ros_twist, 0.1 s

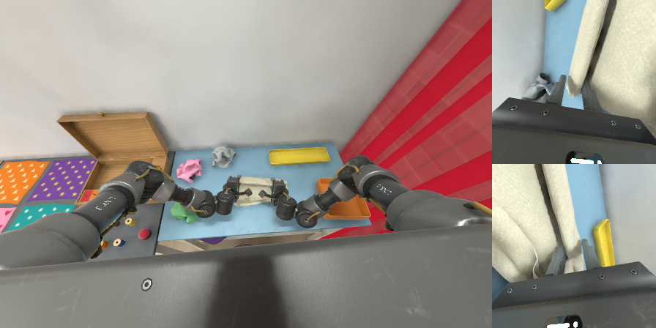R 482 -173 30, 81 4 -58, 58 -10 81, 30. L 513 -3 31, 76 -30 -58, -58 9 -81, 30. Base. Head -5 57. Camera 120 -6 789, 54 -5 -84, -9 -100 0

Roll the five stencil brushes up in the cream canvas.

right_twist: {linear: {x: -0.012, y: -0.071, z: 0.000}, angular: {x: 0.00, y: 0.03, z: 0.00}}
right_gripper: {position: 0.030}
left_twist: {linear: {x: 0.027, y: 0.073, z: 0.015}, angular: {x: 0.01, y: 0.02, z: 0.00}}
left_gripper: {position: 0.040}
cmd_vel: {linear: {x: 0.000, y: 0.000}, angular: {z: 0.00}}
head: {pan: 0.00, tilt: 0.00}
